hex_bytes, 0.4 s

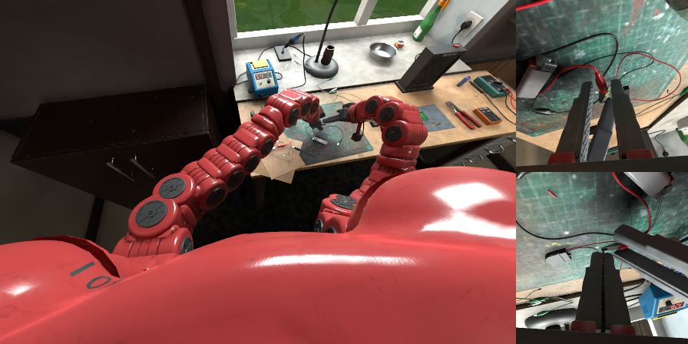R 292 558 526, -32 79 53, -95 -28 -16, 1. L 264 570 513, 52 78 34, -27 -23 94, 20. Camera 592, 0 89 45, 100 0 0

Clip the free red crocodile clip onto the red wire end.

8077FE7F4800800800FFD7F4808751800800800C09
